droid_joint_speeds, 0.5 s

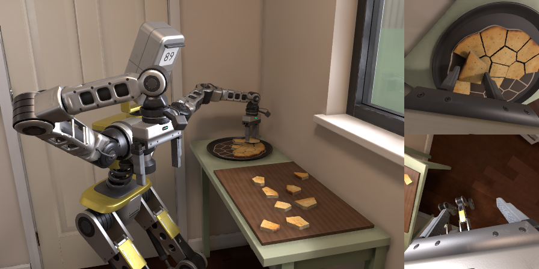R joints -12 125 35 98 -52 102 -146, 357 -345 317, 0 0 -100, -13 -99 0, 110. L joints 56 104 -77 54 -69 82 -62, 174 731 52, 0 -8 -100, -19 -98 8, 54. Torso joints 274. Base. Camera 815 -973 650, -46 84 -31, 88 47 -2

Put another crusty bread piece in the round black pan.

[0.00, 0.00, 0.00, 0.00, 0.00, 0.00, 0.00, 0.00, -0.02, -0.23, 0.08, -0.56, -0.04, 0.13, -0.07, 0.53, 0.000, 0.000, 0.000, 0.000]
